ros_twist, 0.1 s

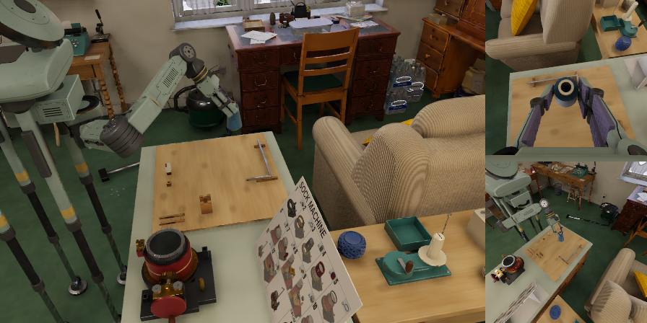R 745 -37 309, 59 -11 -80, -18 -98 0, 42. Base. Camera 617 -1242 942, 10 80 -59, 98 -17 -5

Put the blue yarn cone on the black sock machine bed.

twist: {linear: {x: -0.076, y: -0.221, z: 0.042}, angular: {x: 0.00, y: 0.00, z: -0.34}}
gripper: {position: 0.033}
cmd_vel: {linear: {x: 0.000, y: 0.000}, angular: {z: 0.00}}
